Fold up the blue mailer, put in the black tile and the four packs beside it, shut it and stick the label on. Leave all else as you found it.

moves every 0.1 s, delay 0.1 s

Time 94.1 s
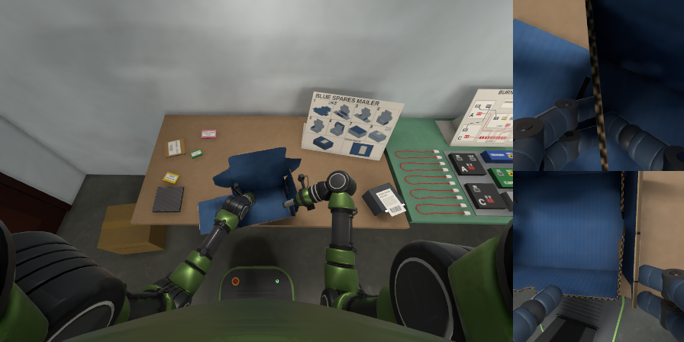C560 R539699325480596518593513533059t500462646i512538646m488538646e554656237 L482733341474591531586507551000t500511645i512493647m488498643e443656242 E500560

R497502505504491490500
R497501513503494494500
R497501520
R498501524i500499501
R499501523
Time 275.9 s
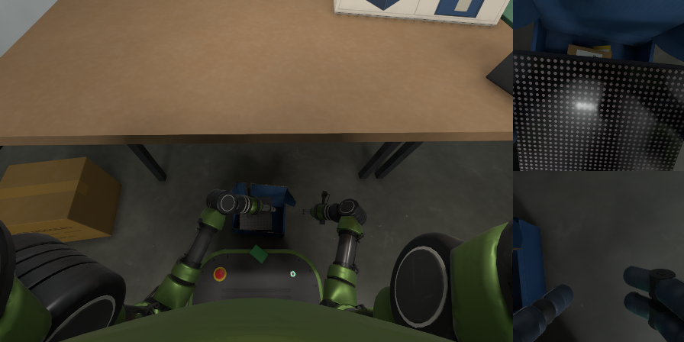C560 R566726323503596527599500489040t500471645i512528646m488528646e549655229 L499705322513596525599488496125t500575645i512433647m488433648e439655231 E500560

L504559509507501508500
L507560511504504506500
L509559514501505504500
L509558517499505502500
L509556520497505501500
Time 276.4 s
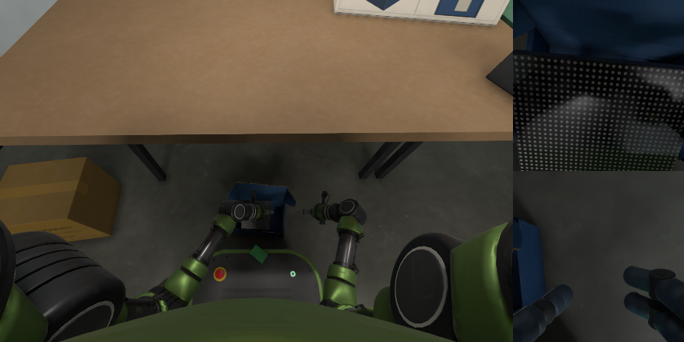C560 R566726323503596527599500489040t500471645i512528646m488528646e549655229 L500732329504594533600498493125t500575645i512433647m488433648e440656237 E500560

L508553521495504500500
L506547517493503500500
L504542511492502500500
L502539506491501501500
L500536504491500501500
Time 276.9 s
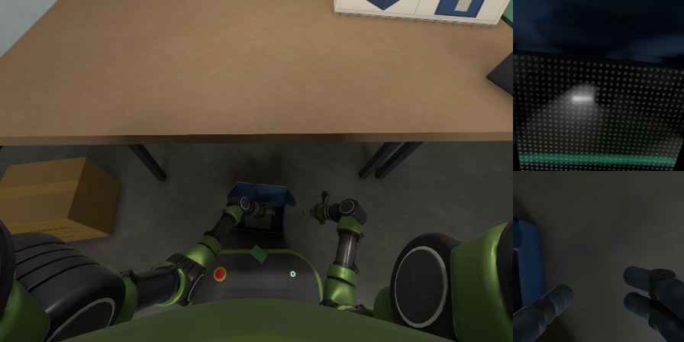C560 R566726323503596527599500489040t500471645i512528646m488528646e548655229 L503754336505597524599498488125t500575645i512433647m488433648e451655257 E500560

L500529502
L500522501496500500500
L500517500
L500515500t500486504i500515503m500511502
Lt500495502i500505501m500504501
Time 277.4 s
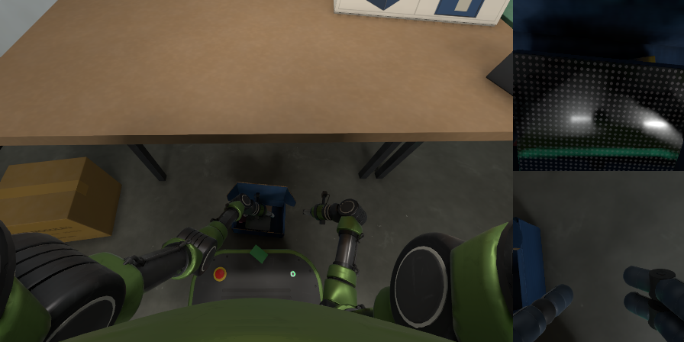C560 R566726323503596527599500489040t500471645i512528646m488528646e548655229 L503766337504599516599498488125t500575645i512433647m488433648e458651273 E500560

L500504500t500501500i500499500m500499500
Lt500502500i500498500m500498501
Lt500503499i500497500m500497500
Lt500504498i500496500m500496499
Lt500504497i500490496m500492496
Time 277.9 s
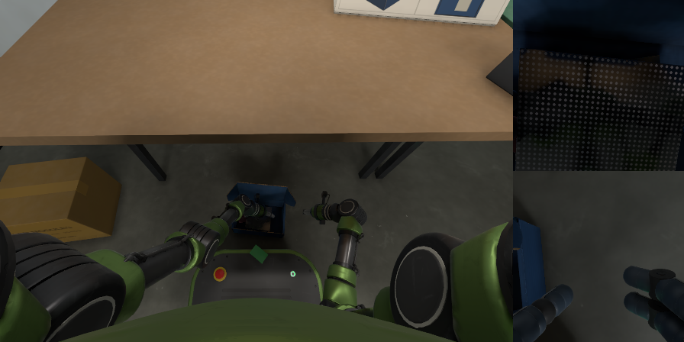C560 R566726323503596527599500489040t500471645i512528646m488528646e548655229 L503768337504599516599498488126t500578644i512430647m488430648e460649278 E500560

Lt500502498m500492496
Li500493497m500493497
hold
L500498500
L500488499501500500500t500500501
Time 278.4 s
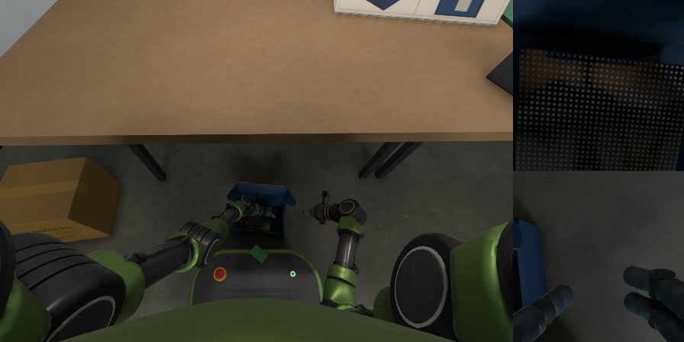C560 R566726323503596527599500489040t500471645i512528646m488528646e548655229 L503768337504599516599498488126t500581642i512420643m488420644e460649278 E500560

L500476498
L499462494504500500500
L499452490506500500500t500501499i500499499m500499499
L504447482507501501500t500508494i500492494m500491494
L513446477507502502500
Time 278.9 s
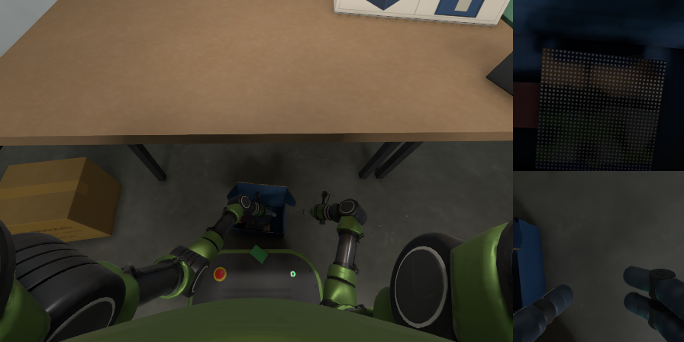C560 R566726323503596527599500489040t500471645i512528646m488528646e548655229 L503755334504598521599499488126t500582642i512420643m488420643e453654262 E500560

L525449471506503505500
L535453467504504507500t500503498i500497498
L536452465503502506500
L530449465501500503500
L513444468497498497500
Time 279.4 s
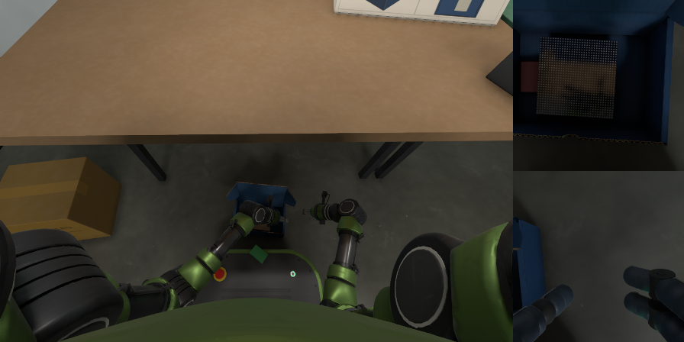C560 R566726323503596527599500489040t500471645i512528646m488528646e548655229 L515732321497596528598507484126t500589636i512412638m488411638e445656246 E500560

L496441472493498492500
L480443473489502487500
L471446471488509484500
L473452462491518486500
L480460452495525491500
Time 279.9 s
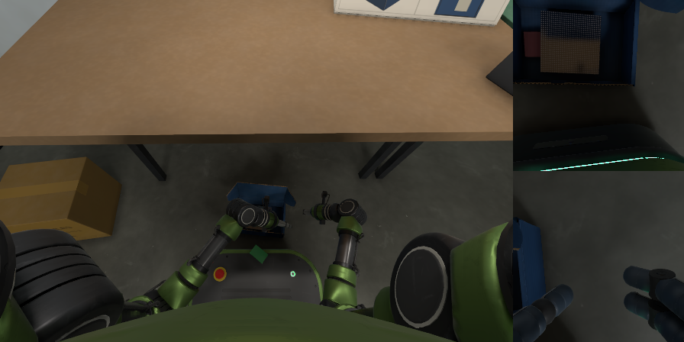C560 R566726323503596527599500489040t500471645i512528646m488528646e549655229 L511708308513598516597490480126t500590636i512412638m488411638e436655234 E500560

L486471443499528500500
L489480440502529507500
L490488445503525511500
L492493455503521511500
L494496471502513508500
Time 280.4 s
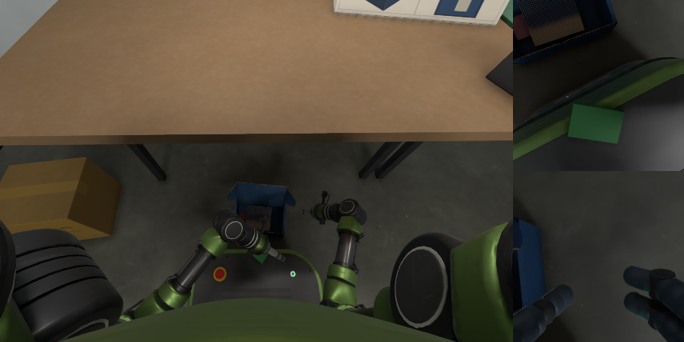C560 R566726324503596527599500489040t500471645i512528646m488528646e549655229 L504697284513599511583495444126t500590636i512412638m488411638e427652224 E500560

L497498486501507504500
hold
hold
L500500499
hold
L500506502498499502500
